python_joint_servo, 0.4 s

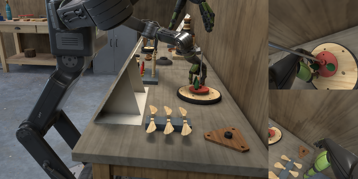R joints 98 54 -66 120 -104 98 -118, 448 -204 375, 0 0 -100, 100 0 0, 96, tips 15 -12 123, 21 106 124, 4 106 125, -13 107 122, -28 104 102. L joints 62 33 -76 93 37 -86 85, 543 164 66, -11 -5 -99, -89 -44 12, 37, tips 15 -20 125, 24 -72 126, 6 -72 126, -10 -41 63, -22 -40 57. Torso joints 452. Base. Camera 362 -1007 464, -11 93 -36, 99 12 1
right.servo_j([1.718, 0.940, -1.153, 2.092, -1.819, 1.715, -2.068])
right.gripper.move(0.096)
right.move_thumb(0.015, -0.012, 0.123)
right.move_index(0.021, 0.106, 0.124)
right.move_middle(0.004, 0.106, 0.125)
right.move_ring(-0.013, 0.107, 0.122)
right.move_little(-0.028, 0.104, 0.102)
left.servo_j([1.090, 0.581, -1.332, 1.617, 0.647, -1.496, 1.481])
left.gripper.move(0.037)
left.move_thumb(0.015, -0.020, 0.125)
left.move_index(0.024, -0.072, 0.126)
left.move_middle(0.006, -0.072, 0.126)
left.move_ring(-0.010, -0.041, 0.063)
left.move_little(-0.022, -0.040, 0.057)
torso.move(0.452)
base.move(0.000, 0.000, 0.000)

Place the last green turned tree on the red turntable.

left.servo_j([1.105, 0.586, -1.318, 1.636, 0.663, -1.522, 1.475])
left.move_thumb(0.015, -0.021, 0.125)
left.move_index(0.024, -0.073, 0.126)
left.move_middle(0.006, -0.073, 0.126)
left.move_ring(-0.010, -0.040, 0.066)
left.move_little(-0.021, -0.039, 0.059)
